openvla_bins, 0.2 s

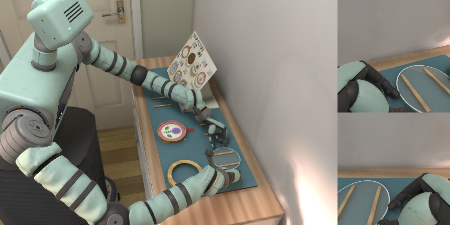R 200 203 1053, -8 1 100, 99 15 7, 10, tips 13 24 105, 12 56 106, 5 37 63. L 187 125 1140, 0 100 -6, -99 -1 -16, 10, tips 12 -23 104, 12 -55 106, 5 -37 62. Base. Camera 884, 1 -73 -68

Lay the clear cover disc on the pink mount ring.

128 127 128 129 128 128 30 128 128 128 128 128 128 128 128 128 128 127 127 127 128 128 30 128 128 128 128 128 128 128 128 128 128 128 128
